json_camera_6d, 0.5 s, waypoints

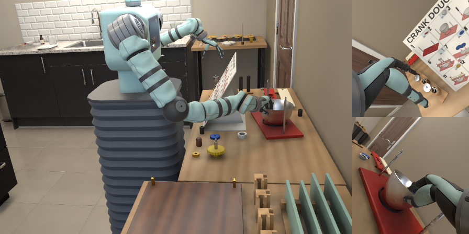R 388 -21 1405, 46 62 64, 65 -72 23, 0, tips 13 35 104, 21 44 105, 6 47 105. L 200 -324 1816, 7 93 36, -99 2 15, 81, tips 13 10 103, 18 -89 104, 3 -89 105. Base. Camera 605, -7 -93 -36
{"right": {"position": [0.388, -0.021, 1.405], "rotation": [-0.606, -0.307, 0.734, 0.648, -0.725, 0.232], "gripper": 0.000, "thumb": [0.013, 0.035, 0.104], "index": [0.021, 0.044, 0.105], "middle": [0.006, 0.047, 0.105]}, "left": {"position": [0.200, -0.324, 1.816], "rotation": [-0.136, 0.369, -0.920, -0.988, 0.015, 0.152], "gripper": 0.081, "thumb": [0.013, 0.010, 0.103], "index": [0.018, -0.089, 0.104], "middle": [0.003, -0.089, 0.105]}, "base": [0.000, 0.000, 0.000]}

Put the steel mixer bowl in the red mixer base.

{"right": {"position": [0.387, -0.017, 1.407], "rotation": [-0.607, -0.307, 0.733, 0.646, -0.728, 0.229], "gripper": 0.001, "thumb": [0.020, 0.054, 0.095], "index": [0.017, 0.034, 0.101], "middle": [0.004, 0.035, 0.098]}, "left": {"position": [0.199, -0.324, 1.815], "rotation": [-0.136, 0.369, -0.920, -0.988, 0.015, 0.152], "gripper": 0.081, "thumb": [0.013, 0.010, 0.103], "index": [0.018, -0.089, 0.104], "middle": [0.003, -0.089, 0.105]}, "base": [0.000, 0.000, 0.000]}
